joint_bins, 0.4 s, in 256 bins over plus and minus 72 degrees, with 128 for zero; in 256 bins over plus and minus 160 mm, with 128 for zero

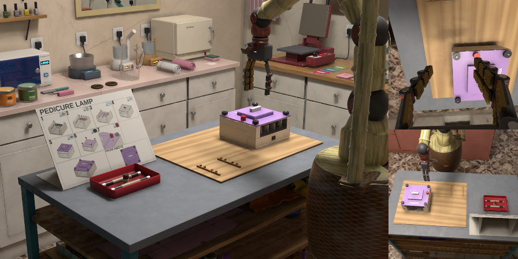R joints 17 4 26 91 0 57 81, 557 -157 268, 2 -1 -100, 99 -13 2, 84. Torso joints 264. Base. Camera -692 1731 844, 61 -73 -31, -77 -64 0

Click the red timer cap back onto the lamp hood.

128 127 128 130 128 127 128 255 128 128 128 128
